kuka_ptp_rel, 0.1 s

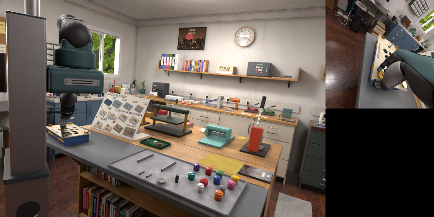R joints -83 68 129 -54 0, 91 376 80, 0 0 -100, 12 99 0, 17, tips 15 25 124, 15 70 125, 6 43 74. Torso joints 860. Base. Camera -138 -836 452, 58 80 -16, 82 -57 9

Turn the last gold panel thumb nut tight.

PTP_REL {A1 1.26, A2 -0.12, A3 -0.47, A4 0.63, A5 -0.20}
GRIP(17.0)
